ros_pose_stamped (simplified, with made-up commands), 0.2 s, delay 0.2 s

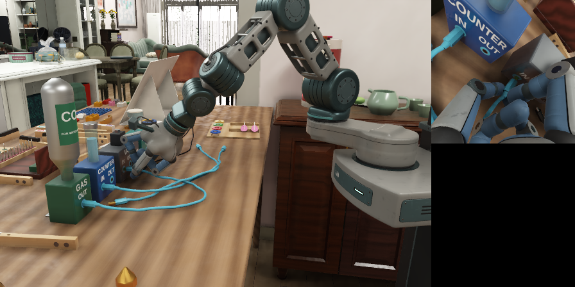R 680 -94 30, 58 -26 -77, -40 -91 0, 0, tips 0 -9 157, 21 0 125, 0 7 157, 23 0 99. Base. Camera 616 820 380, -14 -95 -29, -99 15 0
pose: {position: {x: 0.6800, y: -0.0937, z: 0.0296}, orientation: {x: 0.922, y: -0.194, z: 0.329, w: 0.069}}
gripper: {position: 0.0000}
thumb: {thumb_x: 0.0000, thumb_y: -0.0091, thumb_z: 0.1571}
index: {index_x: 0.0210, index_y: 0.0000, index_z: 0.1245}
middle: {middle_x: 0.0000, middle_y: 0.0074, middle_z: 0.1567}
ring: {ring_x: 0.0234, ring_y: 0.0000, ring_z: 0.0985}
base: {forward: 0.0000, left: 0.0000, turn_left: 0.000}

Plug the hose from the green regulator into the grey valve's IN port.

pose: {position: {x: 0.6804, y: -0.0942, z: 0.0297}, orientation: {x: 0.921, y: -0.195, z: 0.329, w: 0.070}}
gripper: {position: 0.0148}
thumb: {thumb_x: 0.0000, thumb_y: -0.0200, thumb_z: 0.1570}
index: {index_x: 0.0212, index_y: 0.0000, index_z: 0.1248}
middle: {middle_x: 0.0000, middle_y: 0.0145, middle_z: 0.1566}
ring: {ring_x: 0.0237, ring_y: 0.0000, ring_z: 0.0979}
base: {forward: 0.0000, left: 0.0000, turn_left: -0.001}
